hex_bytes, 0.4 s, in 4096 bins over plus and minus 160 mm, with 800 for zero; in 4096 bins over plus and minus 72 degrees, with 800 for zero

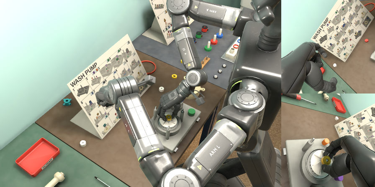R 128 1003 817, 0 100 -1, -97 0 -22, 19, tips 13 28 125, 24 63 124, 6 62 125, -10 43 56, -22 42 51. L -84 784 675, 0 100 0, 49 1 -87, 41, tips 15 -8 117, 15 -85 118, 6 -43 74, -10 -40 66, -21 -39 59. Base. Camera 1927, 0 72 69, 100 -1 0

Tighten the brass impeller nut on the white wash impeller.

7FA7F28008087FED0EF5E8008008008008008008008008008008008008008008007FB809801800800800924800800800800800800800800800800800800800800800800800800
